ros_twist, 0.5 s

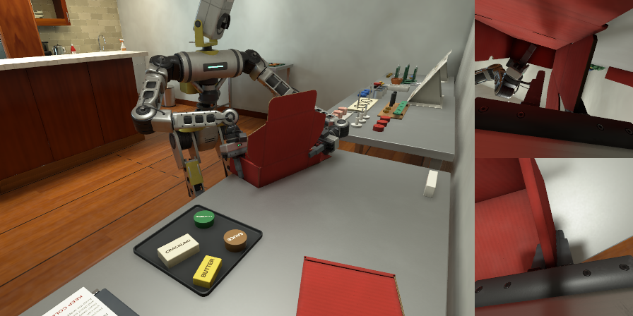R 485 -105 821, 37 3 -93, 7 -100 -1, 9. L 543 151 864, 7 -96 -26, 100 8 -4, 30. Base. Camera 1248 -605 1301, -77 48 -42, 53 85 -1

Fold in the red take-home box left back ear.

right_twist: {linear: {x: 0.005, y: -0.058, z: 0.000}, angular: {x: -0.01, y: 0.01, z: 0.01}}
right_gripper: {position: 0.000}
left_twist: {linear: {x: -0.032, y: 0.051, z: -0.015}, angular: {x: 0.40, y: -0.25, z: 0.24}}
left_gripper: {position: 0.030}
cmd_vel: {linear: {x: 0.000, y: 0.000}, angular: {z: 0.000}}
